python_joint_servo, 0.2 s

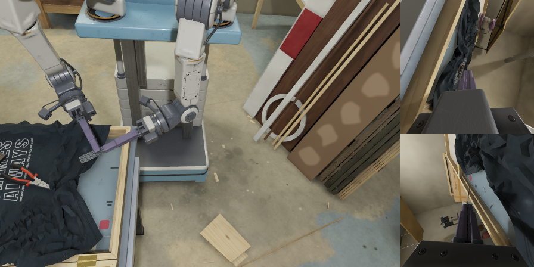R joints 23 63 132 131 79 90, 728 -175 87, 81 47 -34, -39 1 -92, 0. L joints -19 69 110 135 78 -69, 725 -146 88, 43 -88 -20, 40 -1 92, 0. Torso joints 809. Camera 1173 7 702, -63 13 -77, 9 99 10
right.servo_j([0.394, 1.096, 2.298, 2.283, 1.379, 1.575])
right.gripper.move(0.000)
left.servo_j([-0.331, 1.208, 1.919, 2.352, 1.362, -1.200])
left.gripper.move(0.000)
torso.move(0.809)

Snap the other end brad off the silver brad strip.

left.servo_j([-0.325, 1.205, 1.925, 2.349, 1.367, -1.124])
